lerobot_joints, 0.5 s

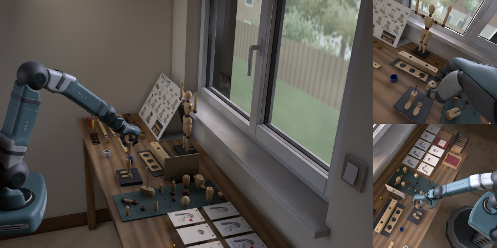R joints -34 13 118 6 31, 493 330 187, -5 34 -94, 98 17 1, 9, tips 17 29 124, 15 62 125, 7 45 63. Torso joints 560. Base. Camera 342 -1376 1004, 21 90 -39, 98 -21 4
{"j1.pos": -34.2, "j2.pos": 13.3, "j3.pos": 118.5, "j4.pos": 6.4, "j5.pos": 30.9, "grip.pos": 10, "thumb_x.pos": 16.8, "thumb_y.pos": 29.4, "thumb_z.pos": 123.6, "index_x.pos": 15.3, "index_y.pos": 62.4, "index_z.pos": 125.2, "middle_x.pos": 6.9, "middle_y.pos": 44.9, "middle_z.pos": 62.7, "t1.pos": 559.6, "forward.pos": 0.0, "left.pos": 0.0, "turn_left.pos": 0.0}

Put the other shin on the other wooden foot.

{"j1.pos": -34.1, "j2.pos": 24.2, "j3.pos": 121.5, "j4.pos": -7.6, "j5.pos": 30.8, "grip.pos": 0, "thumb_x.pos": 15.8, "thumb_y.pos": 40.4, "thumb_z.pos": 120.6, "index_x.pos": 17.3, "index_y.pos": 50.6, "index_z.pos": 121.3, "middle_x.pos": 6.9, "middle_y.pos": 45.1, "middle_z.pos": 62.8, "t1.pos": 559.6, "forward.pos": 0.0, "left.pos": 0.0, "turn_left.pos": 0.0}
